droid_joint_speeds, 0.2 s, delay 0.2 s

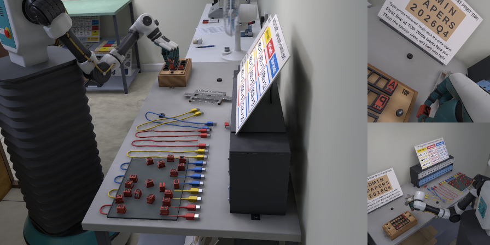R joints 23 2 99 -30 -99 49, 494 -326 964, 0 0 -100, 50 -86 0, 7, tips 15 32 124, 15 62 126, 7 45 63, -11 43 56, -22 42 51. Torso joints 403. Base. Camera -675 -1558 1570, 62 62 -48, 68 -73 -7

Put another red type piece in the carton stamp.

[0.00, 0.00, 0.00, 0.00, 0.00, 0.00, 1.00, 0.000, 0.000, 0.000, 0.000, 0.000, 0.000, 0.000, 0.000, 0.000, 0.000, 0.000, 0.000, 0.000, 0.000, 0.000, 0.000, 0.015, 0.049, 0.14]
